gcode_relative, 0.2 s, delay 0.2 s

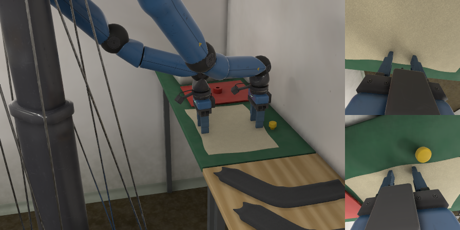R 571 -356 13, 1 0 -100, -74 -67 -1, 50. L 430 -201 14, 3 -4 -100, -74 -67 0, 50. Base. Camera -783 -877 744, 75 50 -44, 55 -84 -3

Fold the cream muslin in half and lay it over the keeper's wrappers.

T1 G91 G1 X0.8 Y-0.5 Z-1.1 A0.0 B0.3 C-0.5 S40.1
T2 G91 G1 X0.8 Y-0.6 Z1.0 A0.0 B0.0 C-0.6 S40.2
